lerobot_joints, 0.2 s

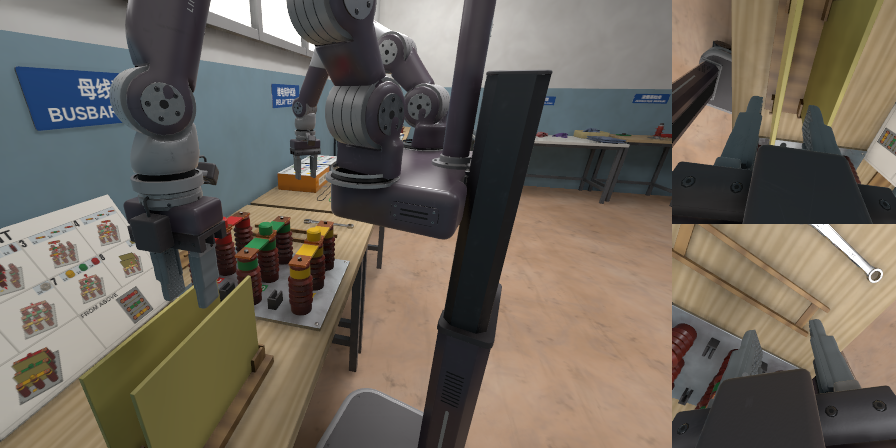R joints 3 39 10 102 0 28 27, 466 -211 1081, 1 0 -100, -51 -86 -1, 47. L joints 72 28 2 130 0 20 32, 159 483 1116, 0 0 -100, 97 24 0, 41. Torso joints 899. Base. Camera -165 682 1351, 45 -80 -39, -87 -50 1
{"right_j1.pos": 3.3, "right_j2.pos": 38.7, "right_j3.pos": 9.9, "right_j4.pos": 102.4, "right_j5.pos": 0.3, "right_j6.pos": 28.4, "right_j7.pos": 27.4, "right_grip.pos": 51, "left_j1.pos": 71.6, "left_j2.pos": 27.6, "left_j3.pos": 2.5, "left_j4.pos": 129.8, "left_j5.pos": 0.5, "left_j6.pos": 19.8, "left_j7.pos": 31.9, "left_grip.pos": 43, "t1.pos": 898.6, "forward.pos": 0.0, "left.pos": 0.0, "turn_left.pos": 0.0}

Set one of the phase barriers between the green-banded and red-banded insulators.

{"right_j1.pos": 3.3, "right_j2.pos": 38.7, "right_j3.pos": 9.9, "right_j4.pos": 102.4, "right_j5.pos": 0.3, "right_j6.pos": 28.4, "right_j7.pos": 27.4, "right_grip.pos": 51, "left_j1.pos": 70.6, "left_j2.pos": 30.9, "left_j3.pos": 5.9, "left_j4.pos": 130.6, "left_j5.pos": 0.6, "left_j6.pos": 12.5, "left_j7.pos": 33.4, "left_grip.pos": 43, "t1.pos": 898.6, "forward.pos": 0.0, "left.pos": 0.0, "turn_left.pos": 0.0}
